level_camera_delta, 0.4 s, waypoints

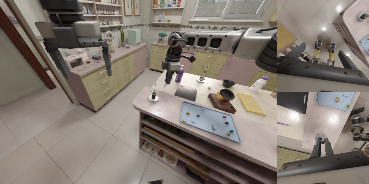R 167 285 444, 0 100 0, 1 0 -100, 14. L -148 129 249, 0 100 0, 99 0 11, 110. Base. Camera 1194, 0 64 77, 100 0 0

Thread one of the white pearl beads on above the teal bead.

R440485531500500500496 L500500500 B500500500
